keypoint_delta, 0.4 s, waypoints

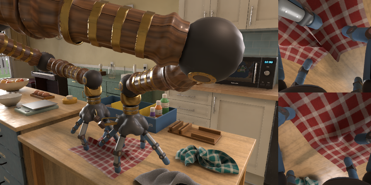R -31 421 714, 0 100 0, 47 0 88, 170, tips 0 -94 178, 146 0 157, 0 96 178, -146 0 158. L -195 420 845, 1 100 1, -47 1 -88, 107, tips 0 65 178, 140 0 163, 0 -62 178, -144 0 159. Base. Camera 437, 0 23 97, 100 0 0

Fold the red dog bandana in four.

R500500500524501545477501456t500522502i494500505m500460501r507500506 L500502500499499499499501499t500499500i505500496m500500501r500500500 B500500500
